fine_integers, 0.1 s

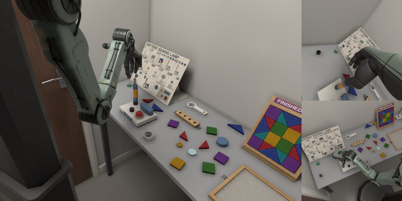R 568 103 223, 2 1 -100, 99 16 2, 44, tips 19 24 148, 31 88 150, 8 88 150, -14 49 79. Base. Camera -281 -465 704, 74 39 -54, 47 -88 2
56845,10278,22318,20275,23947,297,4429,1912,2437,14848,3091,8795,15020,773,8758,14958,-1363,4871,7887,0,0,0

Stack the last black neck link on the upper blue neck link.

58597,15220,19208,19431,24645,297,4436,1900,2501,14848,3090,8818,15023,770,8767,14955,-1364,4898,7901,4,0,-4
